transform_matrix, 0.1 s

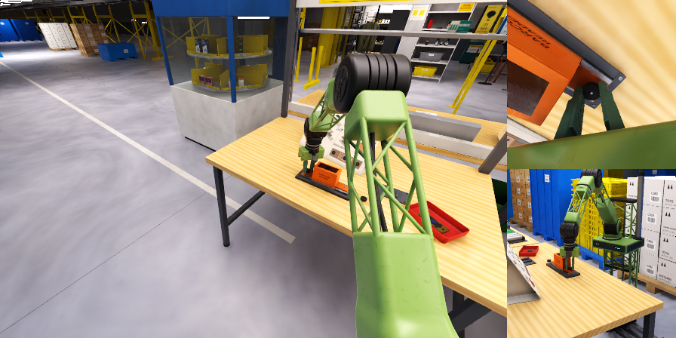R 928 277 33, 0 0 -100, -54 84 0, 25. Base. Camera 22 226 666, 76 29 -58, 35 -94 0
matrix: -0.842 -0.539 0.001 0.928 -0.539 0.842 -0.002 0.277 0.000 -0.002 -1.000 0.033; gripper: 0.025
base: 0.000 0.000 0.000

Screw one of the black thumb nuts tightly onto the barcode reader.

gripper: 0.035
